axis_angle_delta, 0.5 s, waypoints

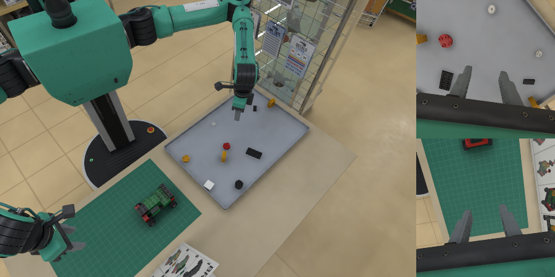R 643 -261 215, -3 26 -97, 99 14 1, 46. L 491 432 118, 0 -1 -100, -63 77 -1, 46. Base. Camera 977 -63 963, -45 32 -84, 56 83 1

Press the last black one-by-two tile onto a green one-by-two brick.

right position: 0.0 0.0 -0.1
left position: -4.5 14.2 -5.0; rotation: 0.03 0.01 1.00 8.0
base: 0.0 0.0 0.0
